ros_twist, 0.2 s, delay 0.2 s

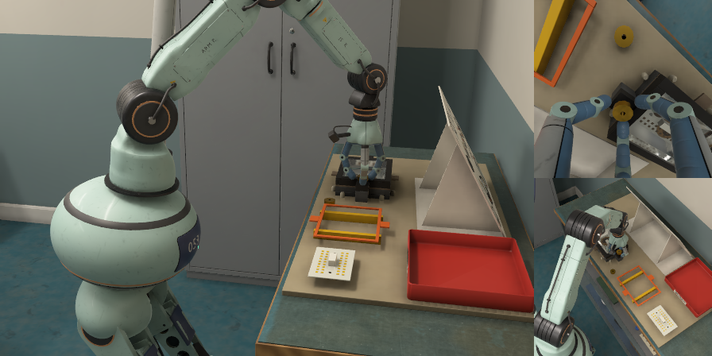R 436 270 78, 1 0 -100, -12 99 0, 37, tips 0 -27 146, 23 14 146, -23 13 146. Base. Camera 509 -1284 617, -19 92 -33, 98 20 1

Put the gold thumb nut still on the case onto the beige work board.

twist: {linear: {x: -0.002, y: 0.001, z: 0.001}, angular: {x: -0.01, y: -0.02, z: -2.10}}
gripper: {position: 0.037}
thumb: {thumb_x: 0.000, thumb_y: 0.000, thumb_z: 0.000}
index: {index_x: 0.000, index_y: 0.000, index_z: 0.000}
middle: {middle_x: 0.000, middle_y: 0.000, middle_z: 0.000}
cmd_vel: {linear: {x: 0.000, y: 0.000}, angular: {z: 0.00}}
